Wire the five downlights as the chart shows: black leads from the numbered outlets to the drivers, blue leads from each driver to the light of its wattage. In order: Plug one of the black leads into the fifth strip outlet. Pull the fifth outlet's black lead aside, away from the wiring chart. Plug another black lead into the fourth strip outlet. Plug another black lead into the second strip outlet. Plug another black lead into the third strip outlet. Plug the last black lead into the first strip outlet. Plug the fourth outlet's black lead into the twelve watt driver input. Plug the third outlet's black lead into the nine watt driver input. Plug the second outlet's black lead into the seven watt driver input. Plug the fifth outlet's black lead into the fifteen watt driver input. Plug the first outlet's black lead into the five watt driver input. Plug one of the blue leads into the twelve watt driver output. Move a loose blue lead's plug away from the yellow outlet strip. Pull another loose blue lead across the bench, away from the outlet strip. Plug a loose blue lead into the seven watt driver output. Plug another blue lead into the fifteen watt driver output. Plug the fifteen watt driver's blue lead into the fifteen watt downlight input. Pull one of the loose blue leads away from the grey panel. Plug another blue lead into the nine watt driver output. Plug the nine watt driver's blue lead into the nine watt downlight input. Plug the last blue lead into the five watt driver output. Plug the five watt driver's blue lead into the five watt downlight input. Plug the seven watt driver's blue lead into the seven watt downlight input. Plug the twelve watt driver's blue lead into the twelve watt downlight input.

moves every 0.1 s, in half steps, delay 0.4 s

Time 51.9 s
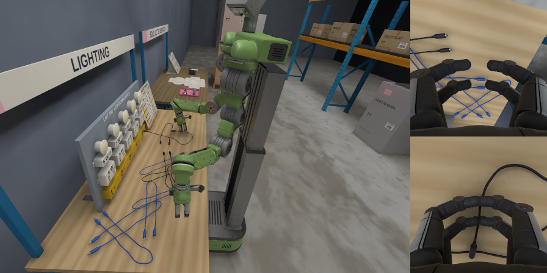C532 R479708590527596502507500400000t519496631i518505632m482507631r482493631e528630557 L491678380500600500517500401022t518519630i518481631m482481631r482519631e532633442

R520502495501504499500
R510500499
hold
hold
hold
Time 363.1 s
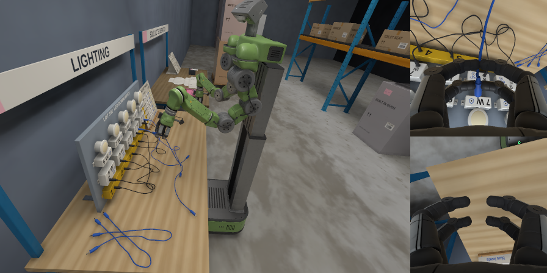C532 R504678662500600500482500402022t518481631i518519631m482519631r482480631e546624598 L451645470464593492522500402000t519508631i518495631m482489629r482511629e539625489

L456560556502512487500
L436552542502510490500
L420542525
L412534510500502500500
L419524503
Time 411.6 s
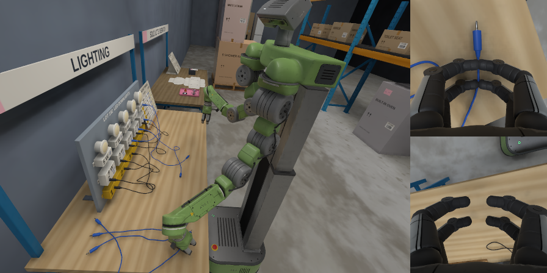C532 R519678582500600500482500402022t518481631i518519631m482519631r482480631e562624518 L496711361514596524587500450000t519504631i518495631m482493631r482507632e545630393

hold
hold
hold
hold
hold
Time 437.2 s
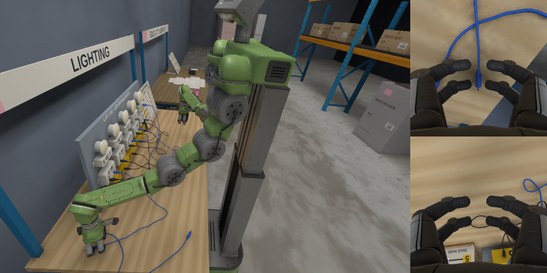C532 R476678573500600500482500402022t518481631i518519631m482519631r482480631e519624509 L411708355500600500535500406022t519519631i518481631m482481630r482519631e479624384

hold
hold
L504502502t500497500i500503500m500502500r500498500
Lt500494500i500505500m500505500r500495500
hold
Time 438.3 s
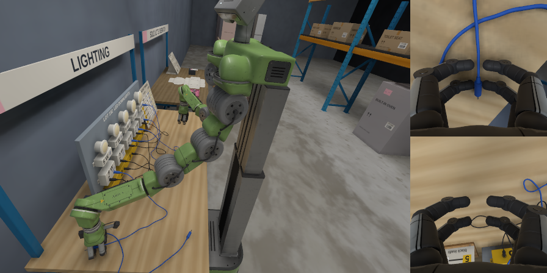C532 R476678573500600500482500402022t518481631i518519631m482519631r482480631e519624509 L410713355500600500535500406010t519513630i518486630m482486630r482513630e478624383

Lt500496500
Li500505500
Lt500496500i500505500
Lt500496500
Lt500497498i500505497m500505498r500495498
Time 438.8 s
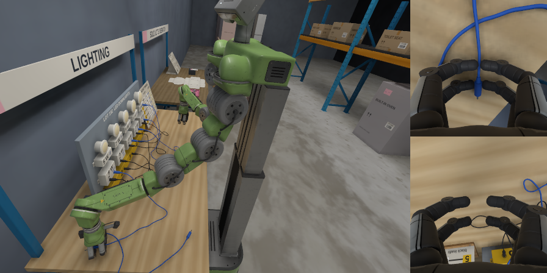C532 R476678573500600500482500402022t518481631i518519631m482519631r482480631e519624509 L410713355500600500535500406001t519509630i518492630m482486630r482513630e478625383

Lt500491493i500514490m500514492r500486492
Lt500486488i500522483m500521486r500479486
L503502500t500485489i500523483m500521486r500479486
L503494500i500522484
L500484500m500520488
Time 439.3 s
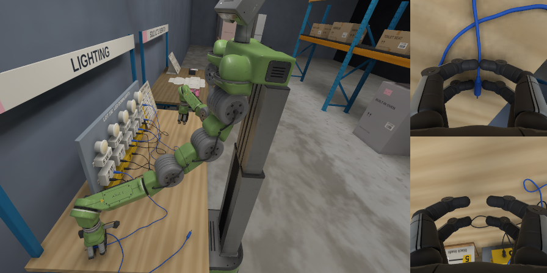C532 R476678573500600500482500402022t518481631i518519631m482519631r482480631e519624509 L410713355500600500535500406000t519508631i518493631m482487630r482512630e478624383

L500474500
L500470500
L503472500
L503474500
hold
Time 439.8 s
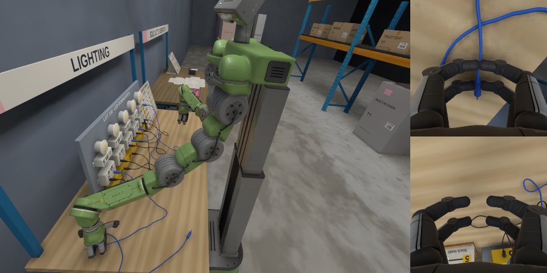C532 R476678573500600500482500402022t518481631i518519631m482519631r482480631e519624509 L410711355500600500535500406000t519507630i518494630m482488629r482510628e478624383

hold
L500498500
hold
hold
L503498500
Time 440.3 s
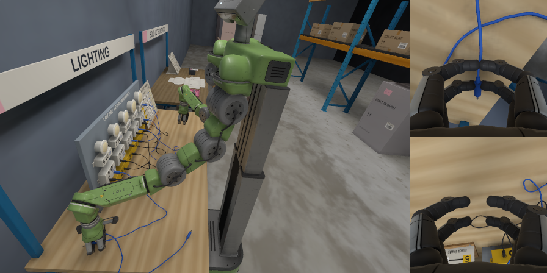C532 R476678573500600500482500402022t518481631i518519631m482519631r482480631e519624509 L410706355500600500535500406000t519507630i518494630m482488629r482510629e480624384

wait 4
L510480505500502500500
L521458511500504500500
L530434518500508500500e539512519
L540416526500512500500e544508522
L542414537500514500500
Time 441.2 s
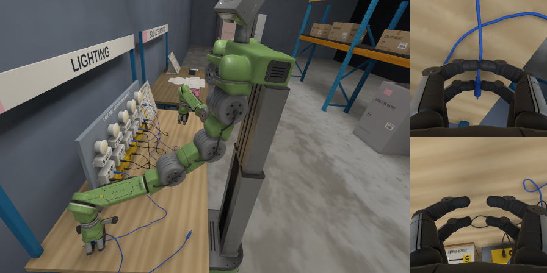C532 R476678573500600500482500402022t518481631i518519631m482519631r482480631e519624509 L411705355500600500535500406000t519507630i518494630m482488629r482510629e480624384

L540420550501514499500
L538430563502512496500
L535438574500512497500
L532450585501512499500
L528458590503512497500
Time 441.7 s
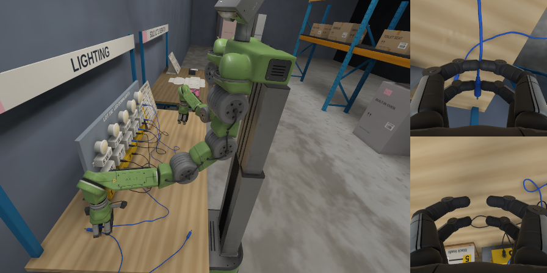C532 R476678573500600500482500402022t518481631i518519631m482519631r482480631e519624509 L420683364499600500524500403000t519506630i518494630m482488629r482510629e494625391

L526464593503512497500
L523470596501510499500
L517474598501508499500
L514480601503508497500
L512486602501506499500
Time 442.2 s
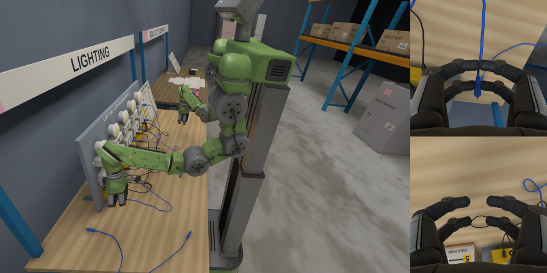C532 R476678573500600500482500402022t518481631i518519631m482519631r482480631e519624509 L428671385499600499515500401000t519506630i518494630m482488629r482510629e502623398

L510490602501506499500
L510490602501506499500
L510486602
L511482601501504501500
L512476600
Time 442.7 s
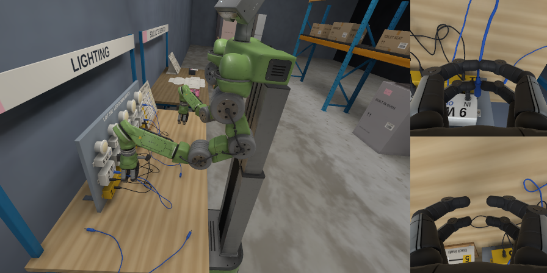C532 R476678573500600500482500402022t518481631i518519631m482519631r482480631e519624509 L431665412499600499508499400000t519506630i518494630m482488629r482510629e507619404

L514470598503504503500
L516466594503504503500
L517464593503504503500
L517460593501502504500e484482536
L517460593501502504500
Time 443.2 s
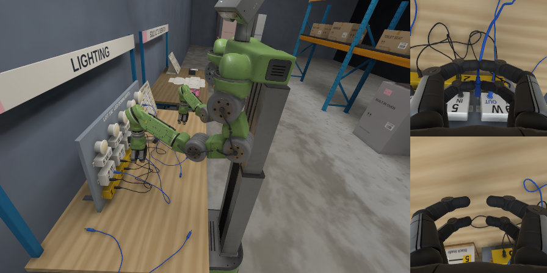C532 R476678573500600500482500402022t518481631i518519631m482519631r482480631e519624509 L434660440498600499504499400000t519506630i518494630m482488629r482510629e504615410

L517462593503502506500
L516464594503502506500
L511468595501502507500
L503474595502502509500
L489482592502500509500
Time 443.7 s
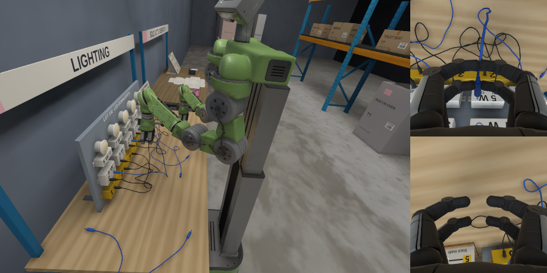C532 R476678573500600500482500402022t518481631i518519631m482519631r482480631e519624509 L438650466495600499501499400000t519506630i518494630m482488629r482510629e500609420

L457498572501500507500
L429512546503500506500m500521487
L424520521
L432520503
L449514495
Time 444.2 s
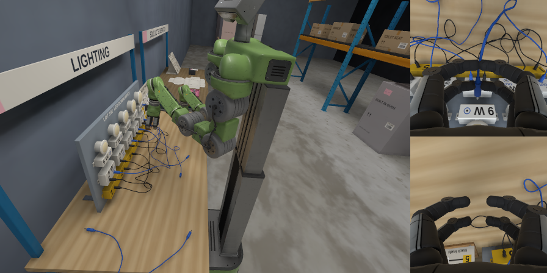C532 R476678573500600500482500402022t518481631i518519631m482519631r482480631e519624509 L435644494488599499500499400000t519506630i518494630m482488629r482510629e492601439

L471508494
L487502495e491510502
L497500497
hold
hold
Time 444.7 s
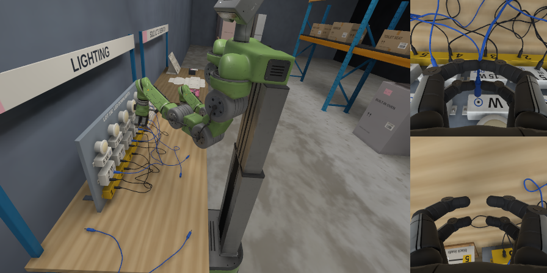C532 R476678573500600500482500402022t518481631i518519631m482519631r482480631e519624509 L419649497487599500500500400000t519506630i518495630m482489629r482510629e482599444

hold
hold
L503498494
hold
hold
